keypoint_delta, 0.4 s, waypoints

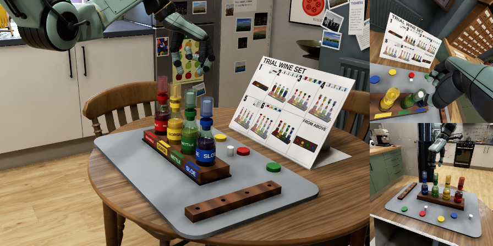R 17 269 1166, 0 100 0, 100 0 3, 36, tips 19 29 149, 31 84 150, 8 84 150, -13 48 80. Base. Camera 576, 0 35 94, 100 0 0

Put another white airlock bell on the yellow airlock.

R500501502496500499505500499t500500500i499500501m500500500r500500500 B556500500
